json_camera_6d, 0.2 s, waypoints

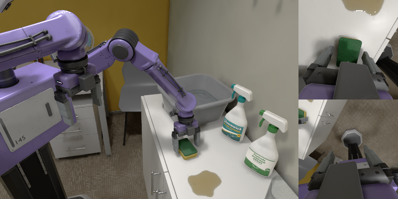R -179 28 573, 0 84 54, -52 46 -71, 94. L 165 207 931, 8 93 35, -93 20 -31, 94. Camera 712, 0 -84 -54
{"right": {"position": [-0.179, 0.028, 0.573], "rotation": [0.851, 0.282, -0.442, -0.525, 0.465, -0.713], "gripper": 0.094}, "left": {"position": [0.165, 0.207, 0.931], "rotation": [0.357, 0.302, -0.884, -0.930, 0.200, -0.308], "gripper": 0.094}}

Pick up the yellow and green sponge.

{"right": {"position": [-0.179, 0.028, 0.573], "rotation": [0.851, 0.283, -0.442, -0.525, 0.465, -0.713], "gripper": 0.094}, "left": {"position": [0.165, 0.213, 0.935], "rotation": [0.358, 0.301, -0.884, -0.930, 0.203, -0.308], "gripper": 0.055}}
